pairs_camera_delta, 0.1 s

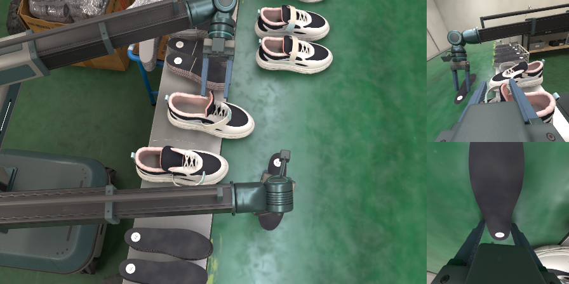R 178 98 1111, 15 -9 99, -95 -29 11, 55. L 4 -129 1039, -10 99 -7, -99 -10 9, 48. Camera 1087, 0 -35 -94

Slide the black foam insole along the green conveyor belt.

R: position x=-17 y=+2 z=-2 rotation rx=+0.3 ry=-0.6 rz=-4.1 grip=-3 | L: position x=+0 y=+0 z=+0 rotation rx=+0.1 ry=+0.0 rz=+0.0
